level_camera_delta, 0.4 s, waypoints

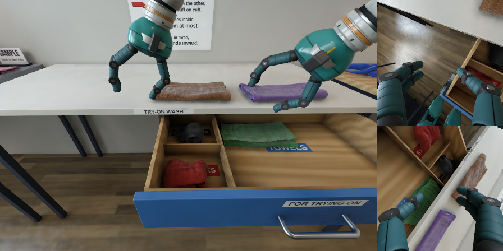R 188 146 338, -43 80 41, -62 -59 51, 66, tips 0 -42 145, 12 40 147, -12 41 147. L -126 140 348, -44 90 -5, 85 43 31, 65, tips 0 42 145, 12 -41 147, -12 -41 146. Base. Head 0 35. Camera 1063, 0 58 81, 100 0 0

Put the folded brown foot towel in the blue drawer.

R442499511497446495501t500501501i500500500m500500500 L522504505493518507501t500501500i500500500m500500500
